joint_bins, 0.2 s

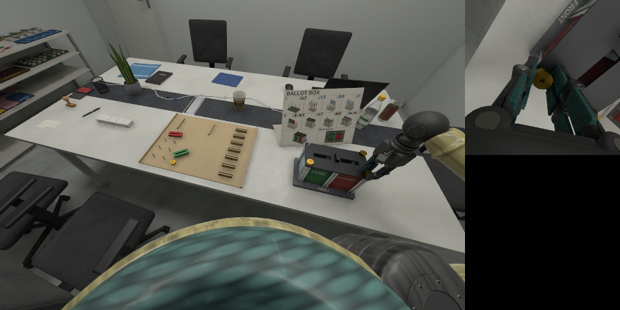R joints 110 120 76 132 -95 -99 108, 327 -625 175, 0 0 -100, 100 -10 0, 25. Torso joints 625. Base. Head -15 51. Camera 123 -21 718, 61 -16 -78, -26 -97 0

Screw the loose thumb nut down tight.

128 128 128 128 128 128 207 0 128 128 128 128 128 128
